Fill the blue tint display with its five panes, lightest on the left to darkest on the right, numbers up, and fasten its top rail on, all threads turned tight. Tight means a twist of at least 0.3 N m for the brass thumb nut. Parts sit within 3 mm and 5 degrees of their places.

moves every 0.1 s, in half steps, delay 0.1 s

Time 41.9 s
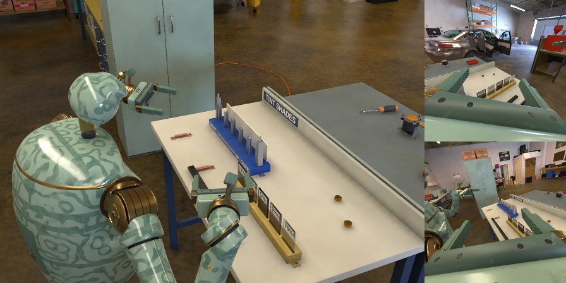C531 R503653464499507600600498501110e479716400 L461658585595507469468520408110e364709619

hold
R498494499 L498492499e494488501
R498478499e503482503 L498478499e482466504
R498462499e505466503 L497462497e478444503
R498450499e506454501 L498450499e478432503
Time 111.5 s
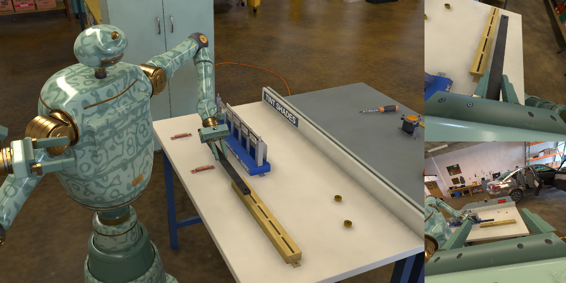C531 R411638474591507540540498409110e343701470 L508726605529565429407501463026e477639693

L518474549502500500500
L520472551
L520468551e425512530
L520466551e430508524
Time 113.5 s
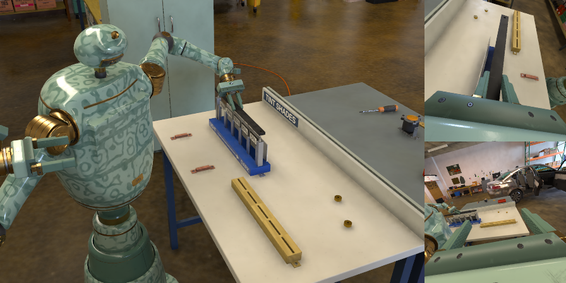C531 R411638474591507540540498409110e343701470 L525709673530563429407501462026e444644704

hold
L500500500
L500504498
L500508498
L500508498
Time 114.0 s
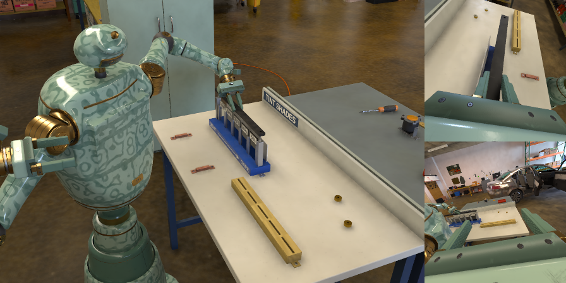C531 R411638474591507540540498409110e343701470 L525710672530563429407501462026e444644704

L500508500
L498510500
L498510500
L500508500
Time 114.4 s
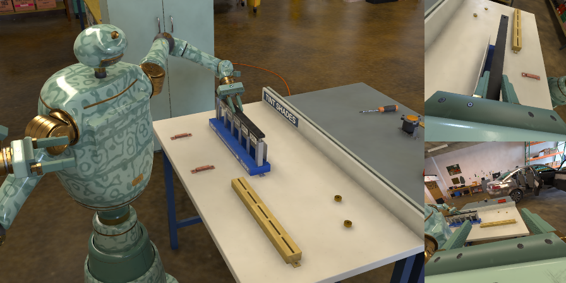C531 R411638474591507540540498409110e343701470 L525712672530563429407501462026e444645704

L500508500
L500510500
L500510500
L500508500
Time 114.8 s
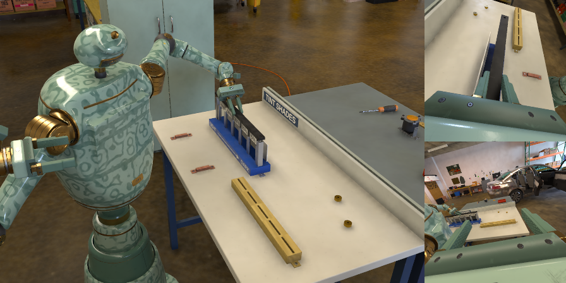C531 R411638474591507540540498409110e343701470 L525715672530563429407501462026e445646705

L498508500
L498510500
L500510500
L500508500
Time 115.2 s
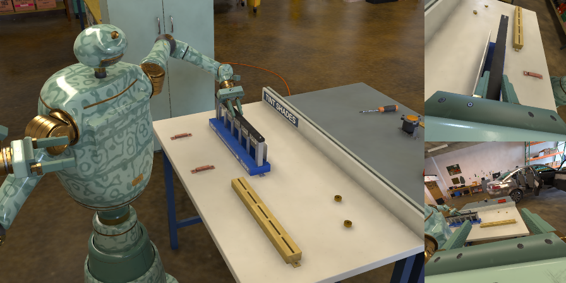C531 R411638474591507540540498409110e343701470 L525717672530563429407501462026e446647705

L500506500
hold
hold
hold
L498502500500500500518
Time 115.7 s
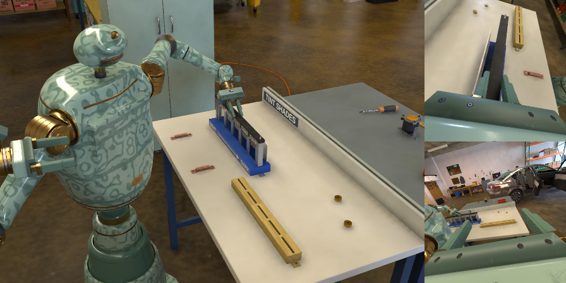C531 R411638474591507540540498409110e343701470 L525718672530563428407501462026e447647705

hold
L500500500
hold
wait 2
L500492500
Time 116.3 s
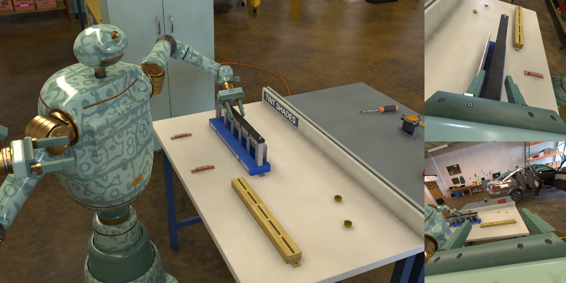C531 R411638474591507540540498409110e343701470 L525718672530563428407501462044e446648705

L500482500
L500468500e484492500
L500460500
L500464500
